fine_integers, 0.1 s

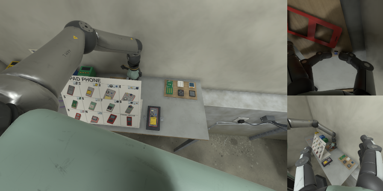R 400 -291 553, 42 90 -15, 91 -42 2, 126, tips 0 -75 145, 23 74 147, 0 74 147, -23 74 147. L 598 252 10, -7 1 -100, 98 -21 -7, 15, tips 0 17 129, 23 -102 129, 0 -15 131, -23 -102 129. Base. Head 19 60. Camera 118 20 753, 47 16 -87, 32 -95 0
39991,-29134,55332,-16505,-10728,-14325,12610,0,-7530,14509,2303,7361,14675,0,7361,14675,-2303,7361,14675,59791,25217,1022,-24015,-19401,733,1454,0,1735,12948,2303,-10206,12928,0,-1489,13105,-2303,-10226,12925,0,0,0,3298,10455

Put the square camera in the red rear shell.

39995,-29161,55324,-16503,-10740,-14333,12610,0,-7528,14510,2303,7360,14675,0,7360,14675,-2303,7360,14675,59877,25264,859,-24014,-19405,708,1469,0,1783,12924,2303,-10165,12985,0,-1413,13091,-2303,-10224,12984,-7,-23,-1,3289,10447
